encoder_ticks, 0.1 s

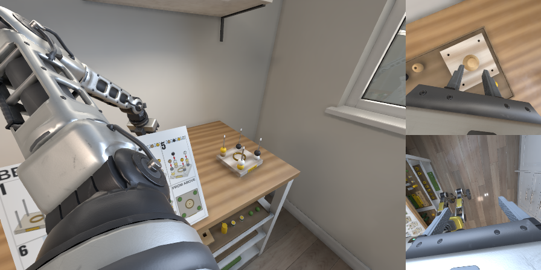R joints 6 138 20 91 -38 109 -163, 305 -352 446, 0 0 -100, 0 -100 0, 110. L joints 34 131 -85 96 -57 28 9, 147 708 112, 24 32 -91, 80 -60 0, 42. Torso joints 368. Base. Head 62 30. Camera 83 80 467, 41 77 -50, 88 -47 0
2118,3617,2281,3084,1612,3284,190,110,2439,3540,1081,3138,1404,2365,2154,42,368,0,0,2048,2752,2386

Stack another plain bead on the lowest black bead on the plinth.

2118,3617,2281,3085,1612,3284,190,110,2470,3541,1008,3087,1438,2361,2153,42,368,0,0,2048,2751,2386
